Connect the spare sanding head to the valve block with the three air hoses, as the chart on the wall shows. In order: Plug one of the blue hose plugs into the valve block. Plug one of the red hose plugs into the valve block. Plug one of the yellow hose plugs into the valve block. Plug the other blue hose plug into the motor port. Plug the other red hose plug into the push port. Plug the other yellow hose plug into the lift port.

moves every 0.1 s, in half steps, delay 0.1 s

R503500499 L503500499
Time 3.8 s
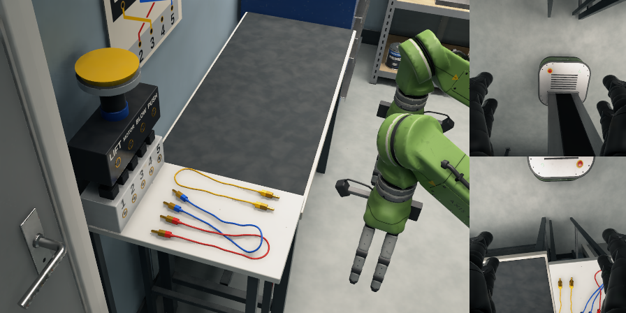C542 R590690460500600500460500408126t518426647i518574647m482574647r482426647e661655454 L569689401500600500540500592126t518574647i518426647m482426647r482574647e630652362

B503500501
B510502502
B520504504
B531506507
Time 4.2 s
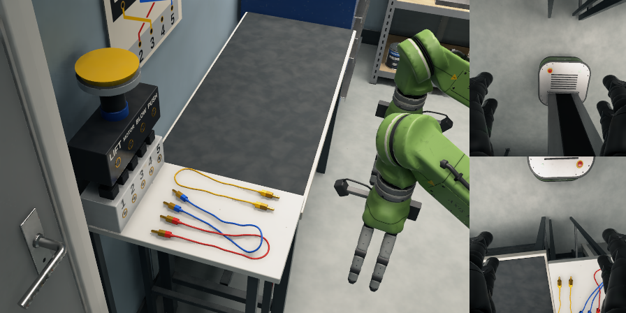C542 R588689460500600500461500408126t518426647i518574647m482574647r482426647e660655454 L568689401499600500539500592126t518574647i518426647m482426647r482574647e629652362

R489502503 B540507509
L489504503 B547509510
B552510511
B556511513
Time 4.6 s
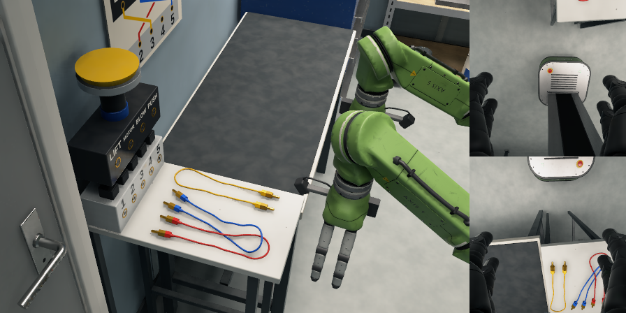C542 R568689462500600500463500407126t518426647i518574647m482574647r482426647e642655458 L549690402500600500537500593126t518574647i518426647m482426647r482574647e614652365

L503498499 B558511513
B558511513
B555510512
B551509511
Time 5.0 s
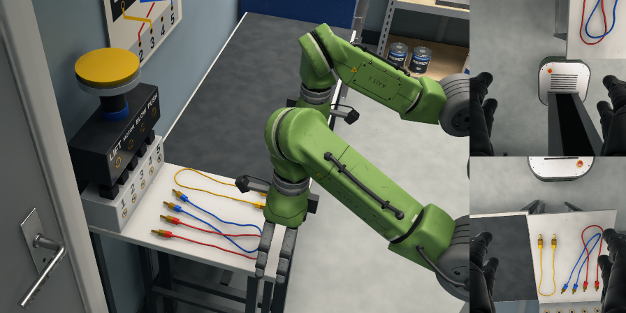C542 R541690463500600500467500406126t518426647i518574647m482574647r482426647e616654462 L525689403500600500533500594126t518574647i518426647m482426647r482574647e591652368

B545508510
B537507509
B528505507
B519503504
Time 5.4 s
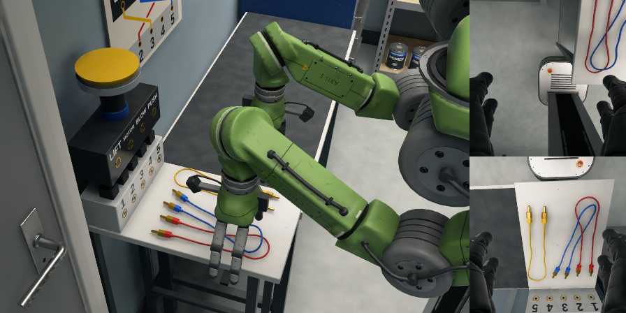C542 R521690464500600500470500405126t518426647i518574647m482574647r482426647e595654465 L507690403500600500531500595126t518574647i518426647m482426647r482574647e574652370

hold
hold
hold
hold
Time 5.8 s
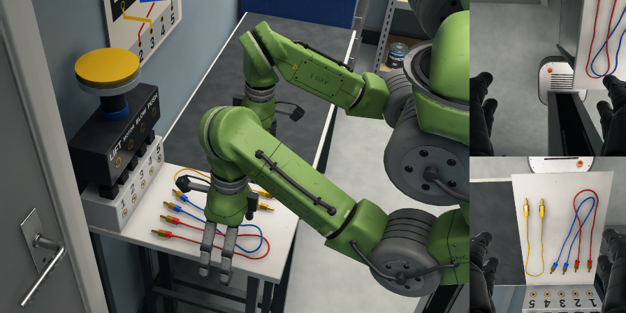C542 R518689464500600500470500405126t518426647i518574647m482574647r482426647e590654465 L504689403500600500530500595126t518574647i518426647m482426647r482574647e569652370

hold
hold
hold
hold
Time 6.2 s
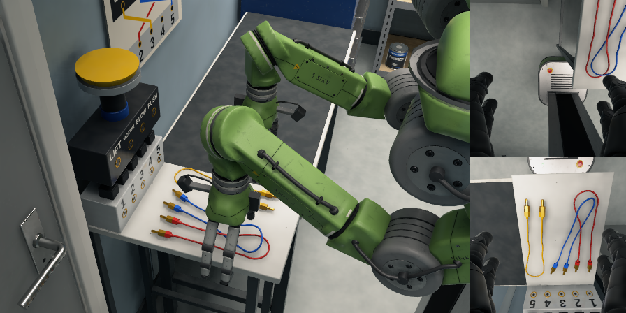C542 R518690464500600500470500405126t518426647i518574647m482574647r482426647e590654465 L504689403500600500530500595126t518574647i518426647m482426647r482574647e569652370

hold
hold
hold
hold
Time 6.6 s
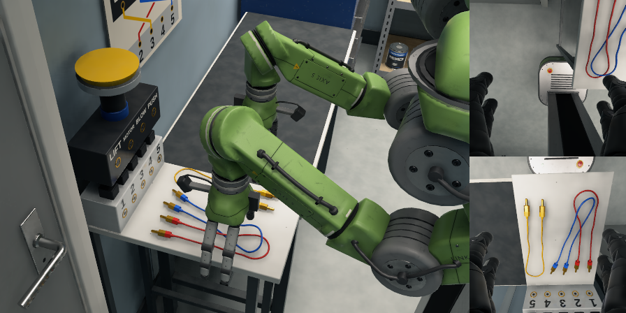C542 R518689464500600500470500405126t518426647i518574647m482574647r482426647e590654465 L504689403500600500530500595126t518574647i518426647m482426647r482574647e569652370

hold
hold
hold
hold
hold
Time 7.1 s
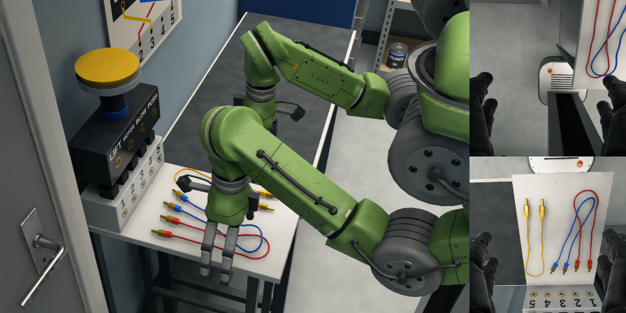C542 R518690464500600500470500405126t518426647i518574647m482574647r482426647e590654465 L504689403500600500530500595126t518574647i518426647m482426647r482574647e569652370

hold
hold
R480512502500510500500t500505500i500495500m500495500r500505500
R456528506500520500500t500510500i500490500m500490500r500510500
R434542509500524500500t500512500i500489500m500489500r500511500e442522502
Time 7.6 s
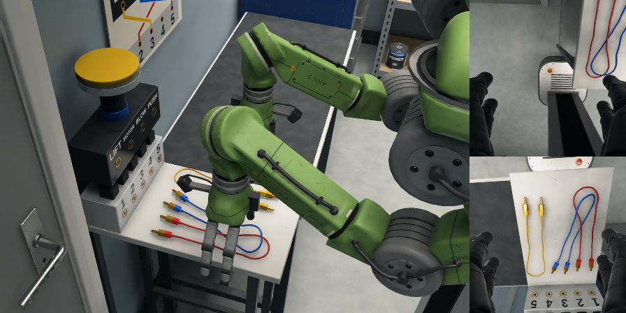C542 R516691464500600500466500406126t518429647i518571647m482571647r482429647e588655465 L504689403500600500530500595126t518574647i518426647m482426647r482574647e569652370

R421552509500526500500t500510500i500489500m500489500r500511500e434516501
R417558510499528502500t500507500i500489500m500489500r500511500e430520502 Le500500500
R417558510499528502500t500505500i500489500m500489500r500511500
R418556511499528502500t500505500i500489500m500489500r500511500
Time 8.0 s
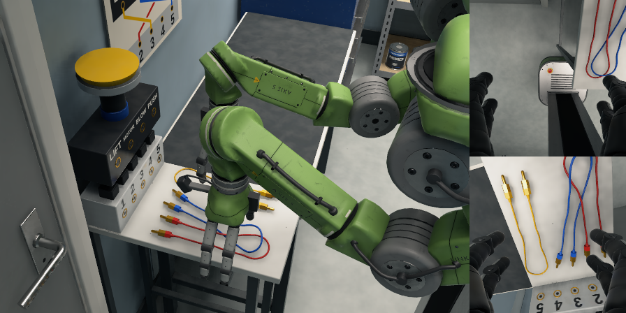C542 R499703467502600500448501414099t518441647i518557647m482557647r482443647e574659466 L504689403500600500530500595126t518574647i518426647m482426647r482574647e569653370

R422558512501526504500t500506500i500489500m500489500r500511500
R436564508501522504500t500507500i500489496m500489496r500511496
R454566506501516504500t500508499i500489491m500489491r500511491
R476560503499510504500t500508500i500488486m500488486r500512486
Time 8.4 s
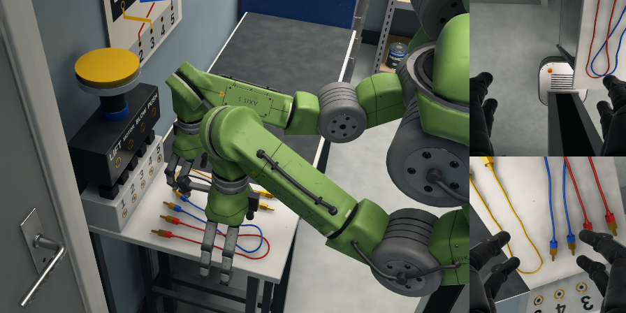C542 R484716468502600500434501425078t518449647i518543645m482543645r482457645e560664466 L504689403500600500530500595126t518574647i518426647m482426647r482574647e569652370

R491550501499506504500t500509496i500489487m500489487r500511487
R500528500t500509493i500489492m500489492r500511492
R502510501t500509489i500490496m500490496r500510496
Rt500511487i500491499m500491499r500509499
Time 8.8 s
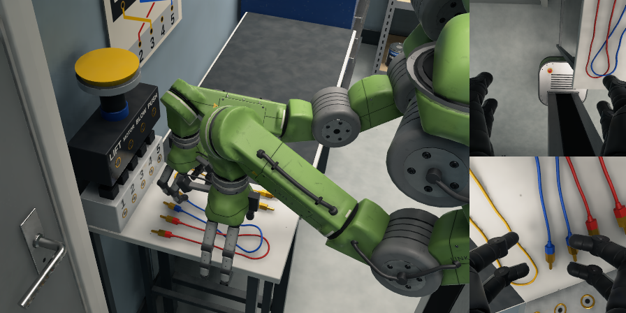C542 R481725469501600499431500427053t518460642i518529631m482529631r482471631e557667467 L504689403500600500530500595126t518574647i518426647m482426647r482574647e569652370

Rt500511490
Rt500509495i500495500m500495500r500505500
Rt500507499i500496500m500496500r500504500
Rt500505500
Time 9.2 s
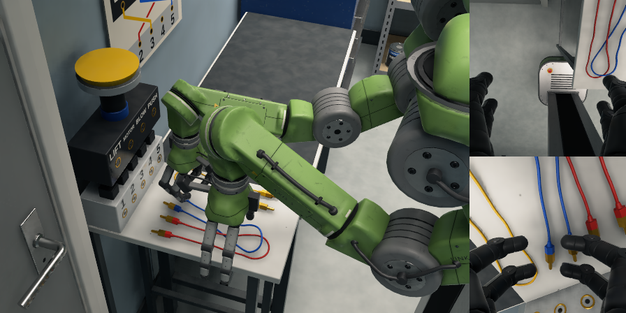C542 R481725469501600499432500427033t518473631i518521631m482521631r482479631e558668467 L504689403500600500530500595126t518574647i518426647m482426647r482574647e569652370

Rt500507500i500498500m500498500r500502500
Rt500503499i500497499m500497499r500503499
Rt500507497i500490495m500490495r500510495
Rt500503500i500499500m500499500r500501500
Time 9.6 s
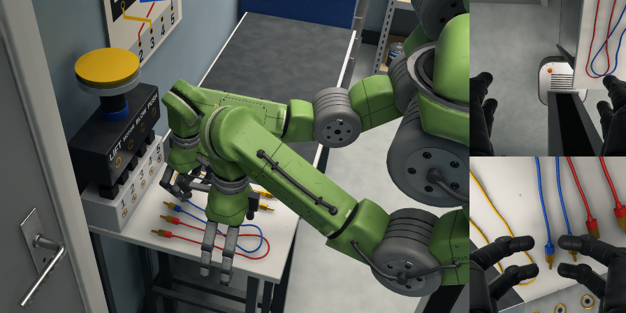C542 R481725469501600499432500427023t518479630i518518630m482518630r482482630e558668467 L504689403500600500530500595126t518574647i518426647m482426647r482574647e569652370

Rt500504499i500495498m500495498r500505498
R503510499t500500502i500505503m500505503r500495503
R504534499500498500500t500499501
R506546500500496500500
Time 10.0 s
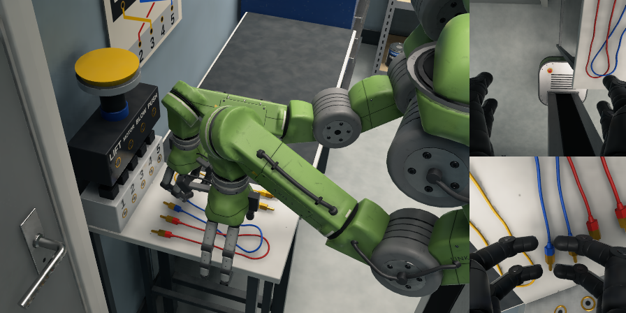C542 R481727469501600499432500427016t518483630i518515629m482515629r482485629e558668467 L504689403500600500530500595126t518574647i518426647m482426647r482574647e569652370

R506542500
R507526504i500501500m500501500r500499500
R511514510
R515506513
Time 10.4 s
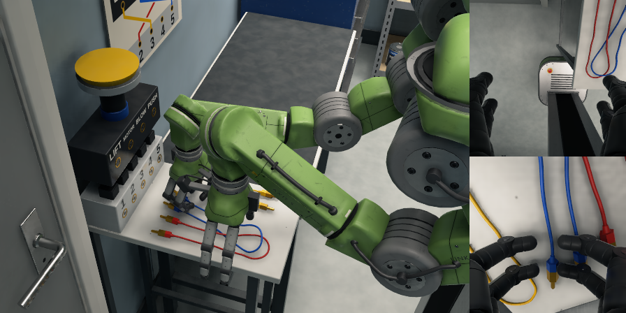C542 R482734469501600499433500426021t518481631i518518631m482518631r482482631e559670467 L504689403500600500530500595126t518574647i518426647m482426647r482574647e569652370

R515508511
R512512508
R506514502
R500510500
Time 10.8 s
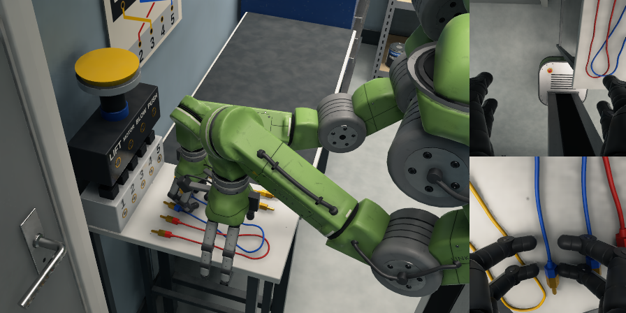C542 R485737471501600499433500426021t518481631i518518631m482518631r482482631e561672468 L504689403500600500530500595126t518574647i518426647m482426647r482574647e569652370

R501506498
hold
hold
hold
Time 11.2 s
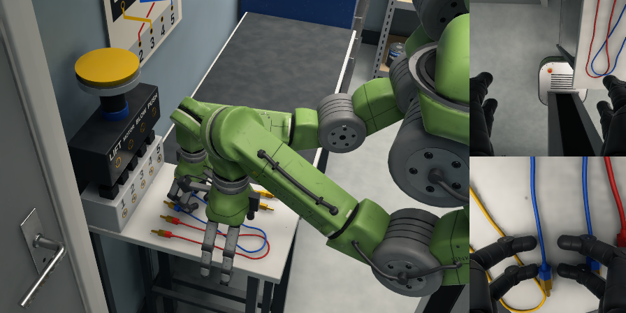C542 R484737471500600500433500426021t518481630i518518630m482518630r482481630e561672468 L504689403500600500530500595126t518574647i518426647m482426647r482574647e569652370

hold
Rt500505500i500495500m500496500r500505500
hold
Rt500505500m500495500
Rt500503500i500495500m500496500r500504500
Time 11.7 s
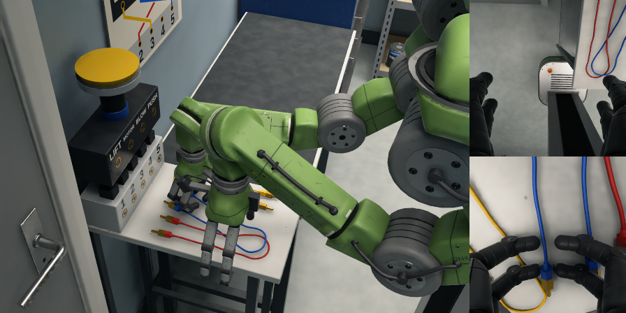C542 R484737471500600500433500426013t518486630i518514630m482515630r482484630e561672467 L504689403500600500530500595126t518574647i518426647m482426647r482574647e569652370

Ri500495501m500496501r500504501
Rt500503501m500501501r500499501
Rt500503500i500495500
Rt500504500i500495500
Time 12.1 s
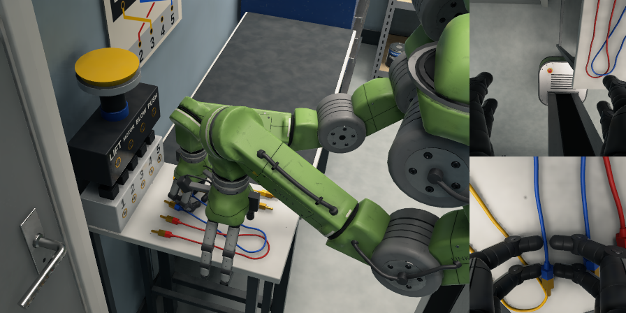C542 R484737471500600500433500426005t518489631i518510631m482513631r482485630e561672467 L504689403500600500530500595126t518574647i518426647m482426647r482574647e569652370

Rt500504500i500495500m500501500
Rt500504500i500495500
Rt500504500i500495500
Rt500503498i500494497m500494498r500505498
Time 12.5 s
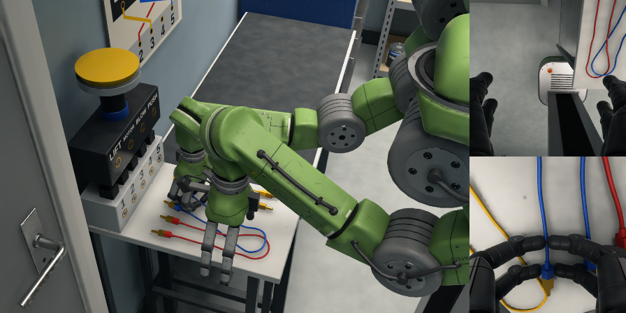C542 R484737471500600499433500426000t518491631i518507631m482514631r482485630e561672467 L504689403500600500530500595126t518574647i518426647m482426647r482574647e569652370

Rt500511492i500482487m500482489r500518490
Rt500518485i500472476m500472479r500528480
Rt500520483i500470472m500471476r500529477
Ri500471474m500472478r500528479
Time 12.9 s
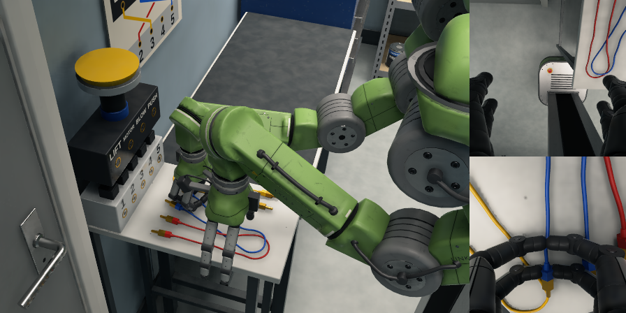C542 R484737471500600499433500426000t518494629i518504629m482511628r482487628e561672468 L504689403500600500530500595126t518574647i518426647m482426647r482574647e569652370

Rt500518486
Ri500472476r500528481
hold
R503490499500498500500
R502470501
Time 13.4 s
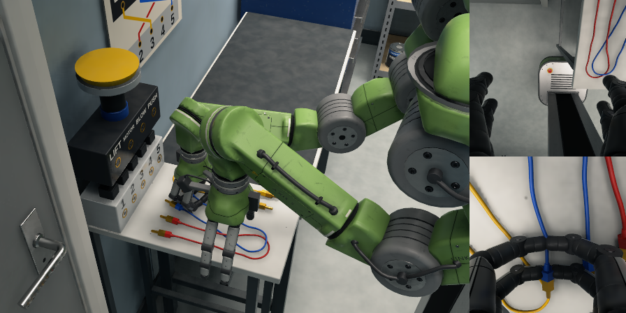C542 R484737471500600499433500426000t518494629i518504629m482511628r482488627e561672468 L504689403500600500530500595126t518574647i518426647m482426647r482574647e569652370

R501454517502488501500t500519485i500472475m500472479
R498448544501470503500
R494460568501456503500
R489482583503450503500
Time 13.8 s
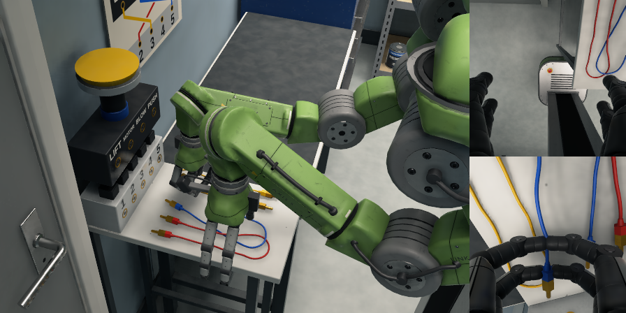C542 R484730475499600500441500419000t518494629i518504629m482511628r482488628e561670469 L504689403500600500530500595126t518574647i518426647m482426647r482574647e569652370

R481498576503456505500
R476506553503470503500
R478504527501486503500
R491500509502496501500
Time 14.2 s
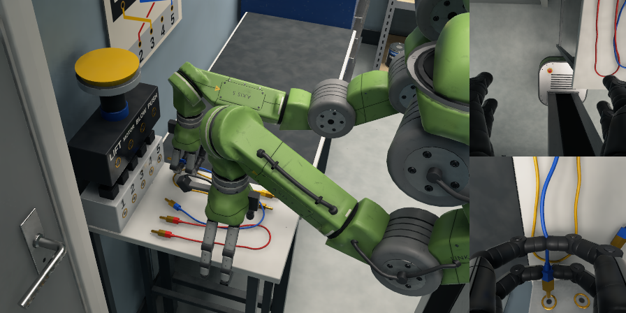C542 R479728491497600501469500405000t518494629i518504629m482511629r482488628e557667474 L504689404500600500530500595126t518574647i518426647m482426647r482574647e569652370

hold
hold
hold
hold
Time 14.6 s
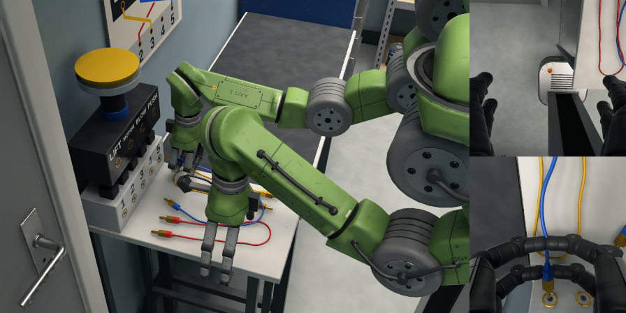C542 R478728492497600501470500405000t518494629i518504629m482511629r482488628e556667474 L504689403500600500530500595126t518574647i518426647m482426647r482574647e569652370

hold
R491506501499500497500
R485510501497500495500
R482506503497500495500
R484500503
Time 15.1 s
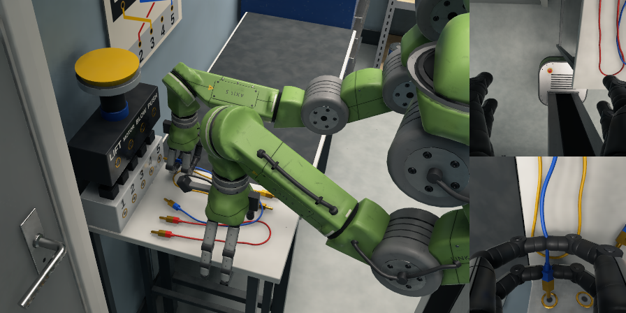C542 R477729492499600500470500405000t518494629i518504629m482511629r482488628e553666475 L504689403500600500530500595126t518574647i518426647m482426647r482574647e569652370

R486496504501500503500
R488498504
R493496502501500503500
R497496501
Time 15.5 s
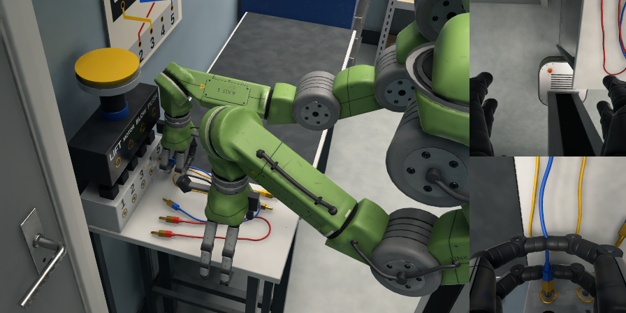C542 R473730493499600500470500405000t518494629i518504629m482511629r482488628e549664476 L504689403500600500530500595126t518574647i518426647m482426647r482574647e569652370

hold
hold
hold
R491496503
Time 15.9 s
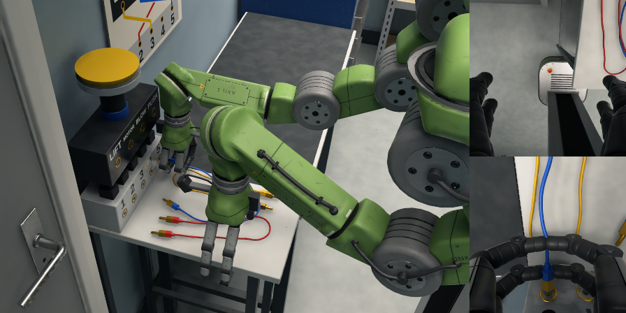C542 R473730493499600501470500405000t518494629i518504629m482511629r482488628e549664476 L504689403500600500530500595126t518574647i518426647m482426647r482574647e569652370

R481496506
R472494509
R472496509
R473492510501500503500
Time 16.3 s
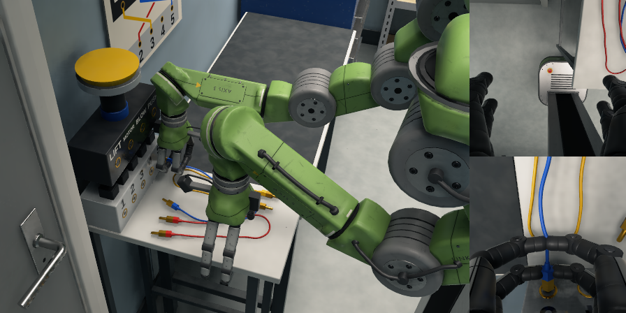C542 R471730493499600500469500405000t518494629i518504629m482511629r482488628e546662477 L504689403500600500530500595126t518574647i518426647m482426647r482574647e569652370

hold
hold
hold
hold
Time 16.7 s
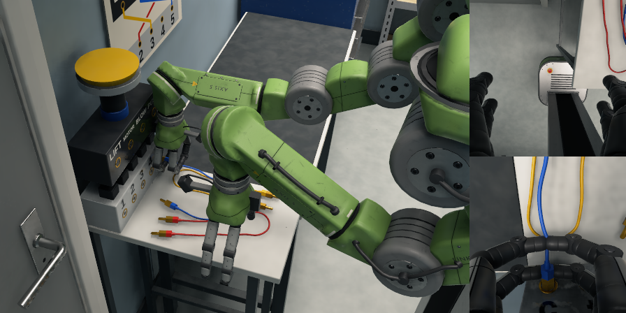C542 R469730494499600501469500405000t518494629i518504629m482511629r482488628e545661477 L504689403500600500530500595126t518574647i518426647m482426647r482574647e569652370

R497494501
R507496498
R507498498m500472478
hold
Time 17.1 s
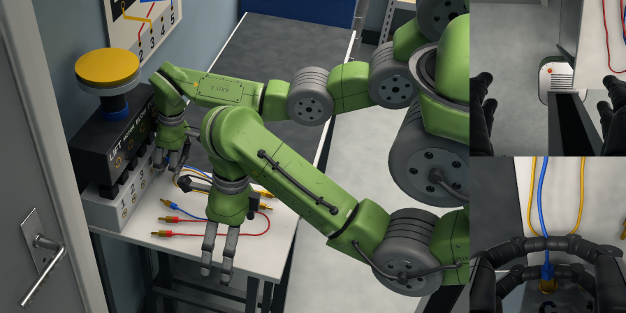C542 R470730494498600501470500405000t518494629i518504629m482511629r482488628e546662477 L504689403500600500530500595126t518574647i518426647m482426647r482574647e569652370

hold
hold
hold
hold
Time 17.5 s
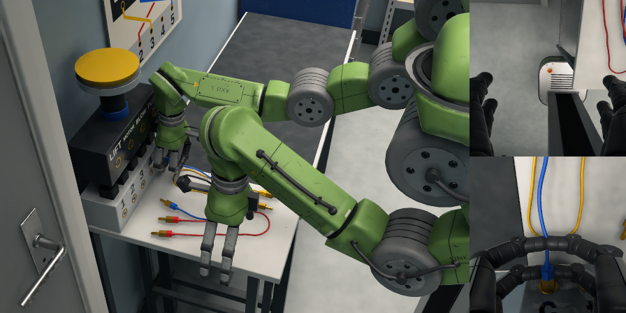C542 R470730494498600501470500405000t518494629i518504629m482511629r482488628e546662477 L504689403500600500530500595126t518574647i518426647m482426647r482574647e569652370

R503498499
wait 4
Rt500514489i500478482m500477484r500523485
Rt500502497i500494494m500491495r500510496
Rt500490502i500511501m500505501r500497502
Rt500487503i500515502m500508502r500494503
Rt500487502i500517502m500508501r500493502
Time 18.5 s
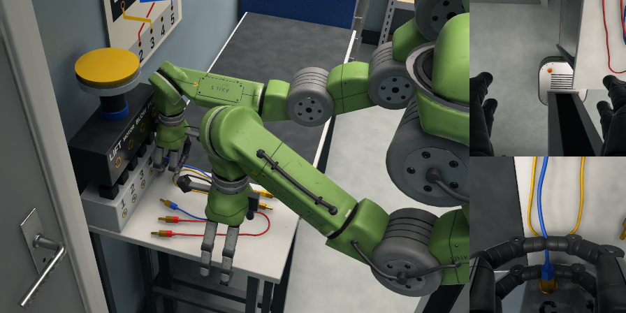C542 R470730494498600501469500405000t518492629i518505629m482512629r482487629e546662477 L504689403500600500530500595126t518574647i518426647m482426647r482574647e569652370

Rt500493500i500511501m500506501r500493501
Rt500499499i500503500m500502500r500498500
Ri500499500
R502498501t500502500m500499500
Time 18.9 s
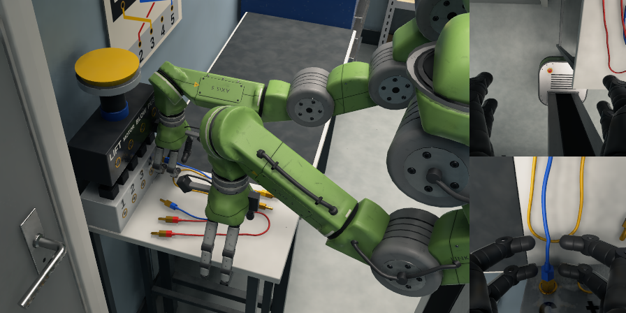C542 R470730494498600501470500405024t518480630i518520631m482520631r482480631e546662477 L504689403500600500530500595126t518574647i518426647m482426647r482574647e569652370

R502496501
R515478494
R528456484500496500500
R534450454500492500500
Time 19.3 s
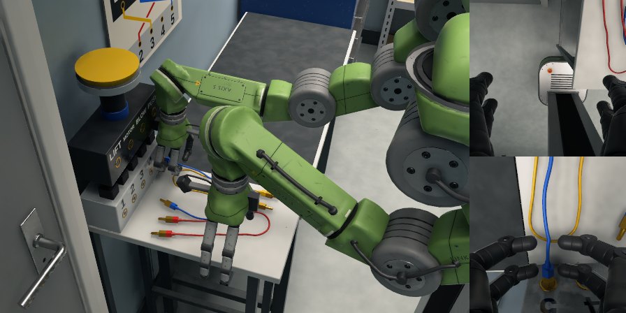C542 R471727493498600501470500405021t518482630i518519631m482519631r482481631e547663476 L504689403500600500530500595126t518574647i518426647m482426647r482574647e569652370

R530456422499486497500
R527474399499482497500
R522490391499482496500
R520508391499482496500
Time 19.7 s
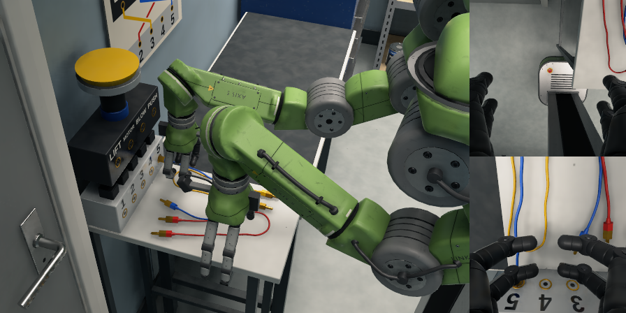C542 R478720477498600501480500402021t518482630i518519631m482519631r482481631e554664470 L504689403500600500530500595126t518574647i518426647m482426647r482574647e569652370

R518518394499482497500
R517522413499484497500
R513518435499488497500
R509512461498492499500
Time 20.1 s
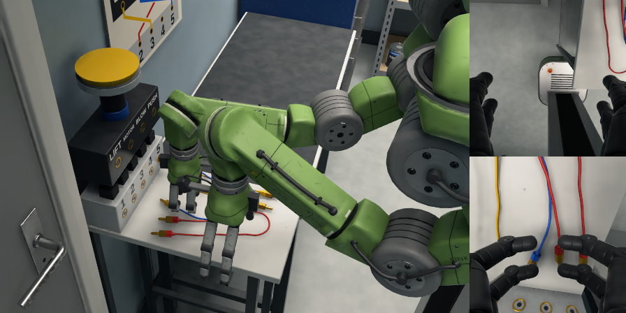C542 R481723456501600501492501400021t518482630i518519631m482519631r482481631e557666463 L504689403500600500530500595126t518574647i518426647m482426647r482574647e569652370

hold
hold
hold
hold
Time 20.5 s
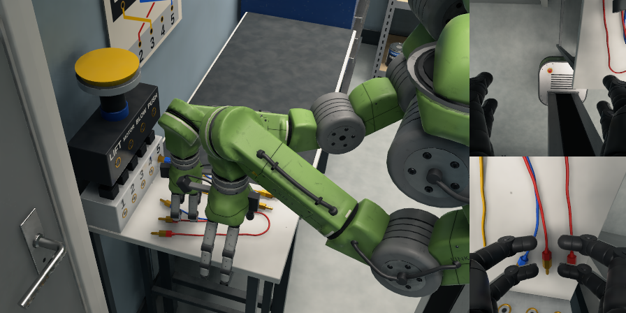C542 R481724453501600500494500400021t518482630i518519631m482519631r482481631e558667461 L504689403500600500530500595126t518574647i518426647m482426647r482574647e569652370

hold
R504496501
hold
hold
hold
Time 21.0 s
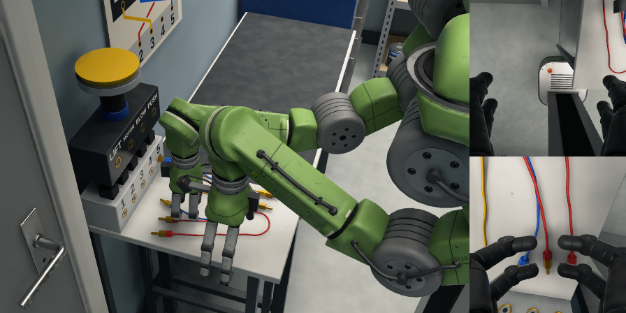C542 R482724453501600500494500400021t518482630i518519631m482519631r482481631e558667461 L504689403500600500530500595126t518574647i518426647m482426647r482574647e569652370

R494518506500480494500
R486538510501462485500
R487544508500466487500
R492536504500478494500
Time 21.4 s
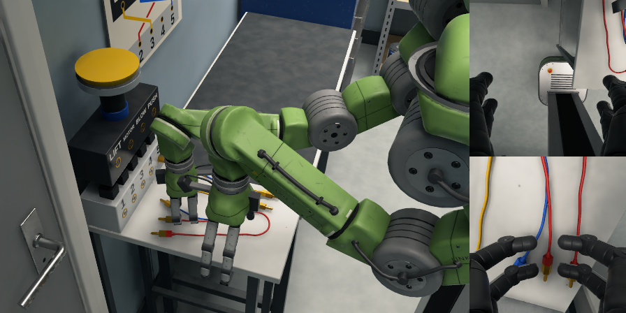C542 R480729455507600501511500401021t518482630i518519631m482519631r482481631e553665461 L504689403500600500530500595126t518574647i518426647m482426647r482574647e569652370

R501524496
R506512487500498500500
R508508484
R505510485
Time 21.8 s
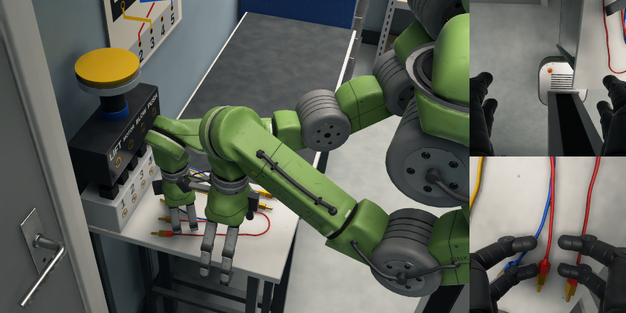C542 R480734453509600502517500402021t518482630i518519631m482519631r482481631e550665461 L504689403500600500530500595126t518574647i518426647m482426647r482574647e569652370

R503512492
R500512500
R501508503
hold
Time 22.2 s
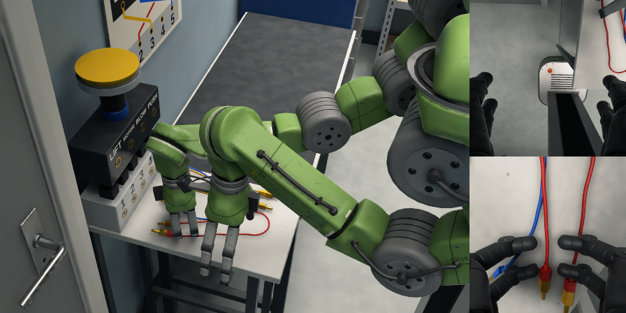C542 R480737452509600501517500401021t518482630i518519631m482518630r482482630e550666460 L504689403500600500530500595126t518574647i518426647m482426647r482574647e569652370

hold
R502498501
R498492499r500500501
R498498499
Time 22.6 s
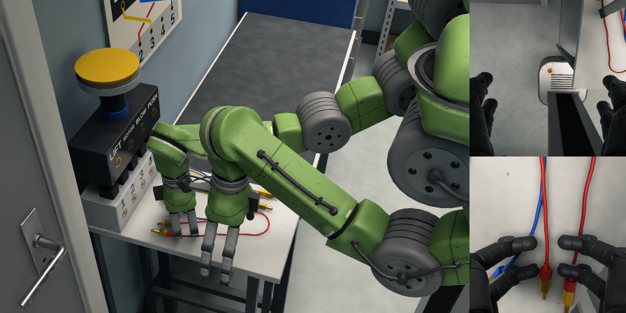C542 R480736452509600501517500401021t518482630i518519631m482518630r482481630e550666460 L504689403500600500530500595126t518574647i518426647m482426647r482574647e569652370

R498506499
hold
R502504501m500500501
hold
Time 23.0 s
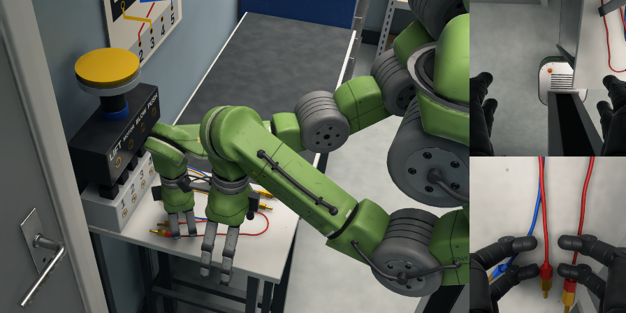C542 R479737452509600501517500401021t518482630i518519631m482518630r482482630e549665460 L504689403500600500530500595126t518574647i518426647m482426647r482574647e569652370

hold
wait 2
Rt500505500i500495500m500495500r500505500
hold
Ri500495500
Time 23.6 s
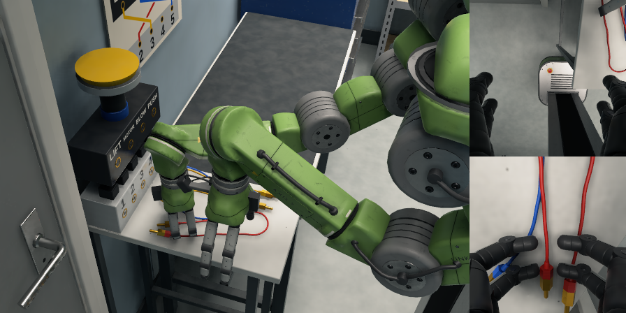C542 R479737452509600501517500401020t518483630i518518631m482518630r482482630e549665460 L504689403500600500530500595126t518574647i518426647m482426647r482574647e569652370

Rt500503500i500495500m500499500
Rt500503500i500495500m500501500r500499500
Rt500503500i500495500
Rt500503500i500495500
